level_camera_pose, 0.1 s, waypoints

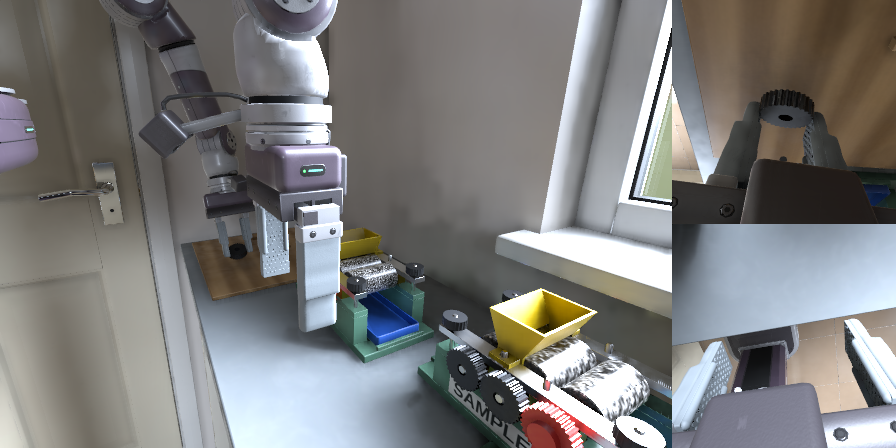R -39 137 273, 0 100 1, 47 1 -88, 94. L -211 254 672, 16 97 -19, 90 -7 44, 36. Base. Camera 304, 0 28 96, 100 0 0
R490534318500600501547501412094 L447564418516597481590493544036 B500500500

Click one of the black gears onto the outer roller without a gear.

R490534318500600501546501411094 L449564416514598487592491538027
